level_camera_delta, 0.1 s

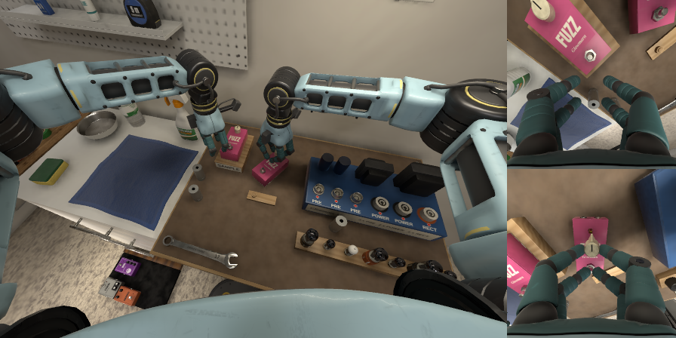R 62 457 364, 0 100 -1, 71 -1 -70, 16, tips 19 -15 131, 19 17 131, -19 9 129, -19 -9 129. L -115 429 379, 0 100 0, 47 0 -88, 31, tips 19 24 131, 19 -23 131, -19 -24 131, -19 24 131. Base. Camera 550, 0 83 56, 100 0 0

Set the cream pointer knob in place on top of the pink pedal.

R501500502501503500485t500506498i500491497m500499500r500501500 L500500500t500500500i500500500m500500500r500500500
